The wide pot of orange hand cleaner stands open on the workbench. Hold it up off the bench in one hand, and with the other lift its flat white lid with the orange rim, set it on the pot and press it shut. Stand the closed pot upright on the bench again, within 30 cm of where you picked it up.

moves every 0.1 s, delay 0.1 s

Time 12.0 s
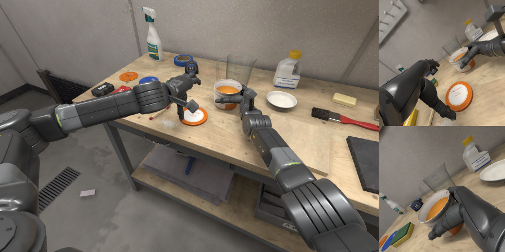C543 R538606411435522573573490568096t515484621i521611621m504604625r488604622l472601604e555584284 L500595385521589541460545421096t515525615i521383617m504382618r487382615l472386595e404571322

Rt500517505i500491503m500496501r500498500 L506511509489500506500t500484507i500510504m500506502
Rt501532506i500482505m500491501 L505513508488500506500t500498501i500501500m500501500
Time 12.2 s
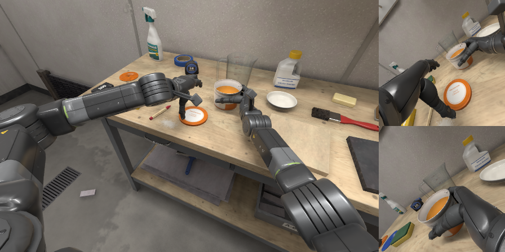C543 R538606411435522573573490568096t515485622i521611621m504604625r488602622l473598606e555584284 L501598387517593532458536417096t515522617i521385618m504383619r487382615l472386595e407570324

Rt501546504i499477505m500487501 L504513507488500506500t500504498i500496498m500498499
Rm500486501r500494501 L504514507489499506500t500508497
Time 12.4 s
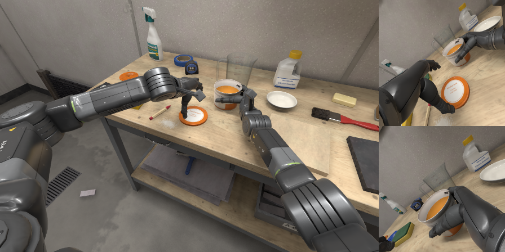C543 R538606411435522573573490568096t515488623i521609622m504604625r488602622l473597606e555584283 L501600388514596526457529415096t515515620i521389620m504386620r487382615l472386595e411570326

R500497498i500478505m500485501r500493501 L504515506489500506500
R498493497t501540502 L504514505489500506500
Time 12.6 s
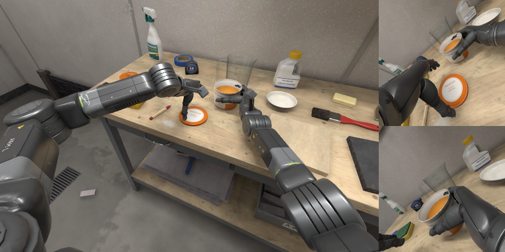C543 R538606411435522573573490568096t515490624i520608622m504604625r487602622l473597606e555584283 L502604390508598516456518412096t515522617i521384617m504383618r487382615l472386595e414570328

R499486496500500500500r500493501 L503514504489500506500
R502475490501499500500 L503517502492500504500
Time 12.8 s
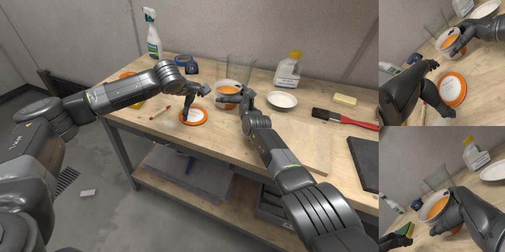C543 R538606411435523573573490568096t514490624i520608622m503604625r487601622l473597606e555586283 L502607391505599510455511411096t515523617i521383617m504383618r487382615l472386595e418570330

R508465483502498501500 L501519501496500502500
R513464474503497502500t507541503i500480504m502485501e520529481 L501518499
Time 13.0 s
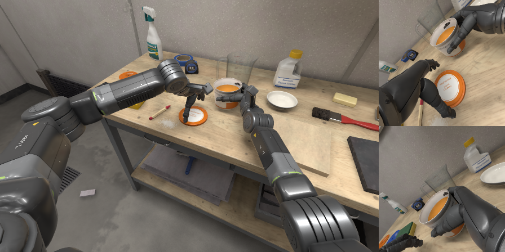C544 R538602409434523572572491569096t510490623i520607623m503603625r487602622l473597606e555591279 L503612391501600502455502411096t515523617i521383617m504383618r487382615l472386595e421570330

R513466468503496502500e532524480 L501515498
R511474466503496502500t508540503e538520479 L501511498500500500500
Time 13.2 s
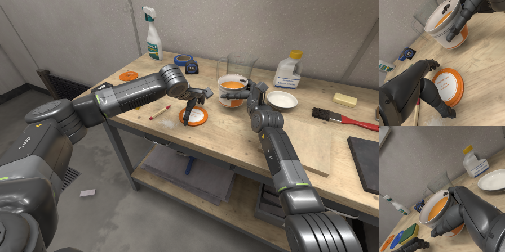C543 R541596403433521571571490570096t511490623i520607623m503603625r487602622l473597606e558598275 L503616392501600501455502411096t515523617i521383617m504383618r487382615l472386595e422572331

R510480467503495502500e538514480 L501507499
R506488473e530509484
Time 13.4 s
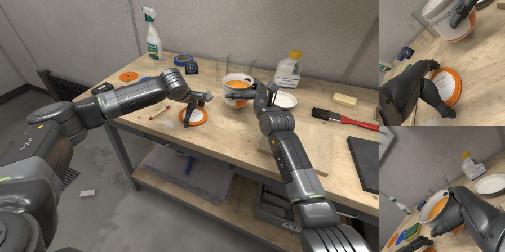C543 R544591397431520570570490571096t512490623i520607623m503603625r487601622l473597606e565603271 L503618392501600501455501411096t515523617i521383617m504383618r487382615l472386595e422573331

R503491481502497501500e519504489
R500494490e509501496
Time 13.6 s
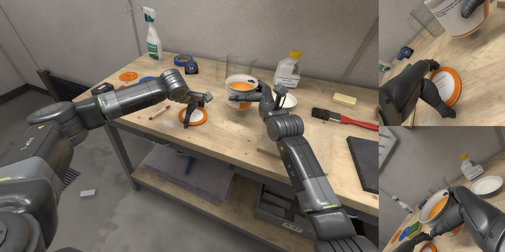C543 R545590392430519569568490573096t512490623i520607623m503603625r487601622l473597606e571606267 L503619392501600501455501411096t515523617i521383617m504383618r487382615l472386595e422573331

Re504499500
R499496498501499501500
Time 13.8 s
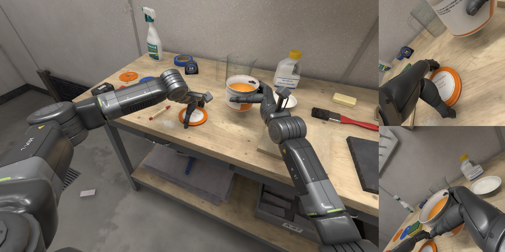C543 R545590391429518568567490573096t513490623i520607623m503603625r487601622l473597606e573607265 L503619392501600501455501411096t515523617i521383617m504383618r487382615l472386595e422573331

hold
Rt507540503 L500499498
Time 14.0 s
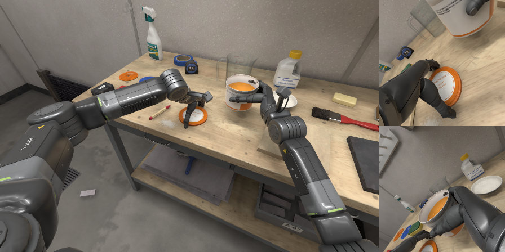C543 R545590391429518568567490573096t513490623i520607623m503603625r487601622l473597606e574607265 L503619392501600501455501411096t515523617i521383617m504383618r487382615l472386595e422573331

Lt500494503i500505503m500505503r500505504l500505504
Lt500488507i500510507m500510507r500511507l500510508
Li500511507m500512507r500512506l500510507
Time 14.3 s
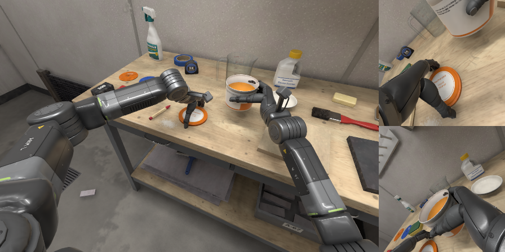C543 R545590391428518568567490574096t513489623i520607623m503603625r487601622l473597606e574607265 L503619392501600501455501411096t515523617i521384618m504383619r487383616l472387596e422573331

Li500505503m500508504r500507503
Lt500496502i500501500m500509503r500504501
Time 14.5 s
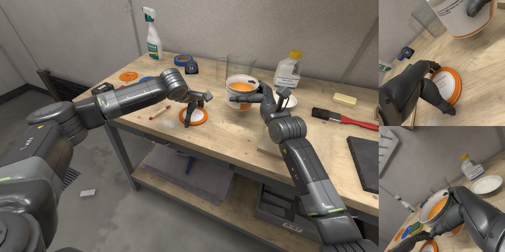C543 R545590391428518568567490574096t513489623i520607623m503603625r487601622l472597606e574607265 L503618392501600502455502411096t515519621i521389622m504386623r487391621l472395602e422573331

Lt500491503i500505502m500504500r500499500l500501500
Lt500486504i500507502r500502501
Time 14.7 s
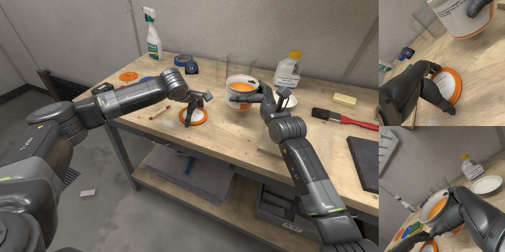C543 R545590391428518568567490574096t513489623i520607623m503603625r487601622l472598606e574607265 L503618392502600502455503411096t515519620i521390622m504388624r487393621l472398604e422573331

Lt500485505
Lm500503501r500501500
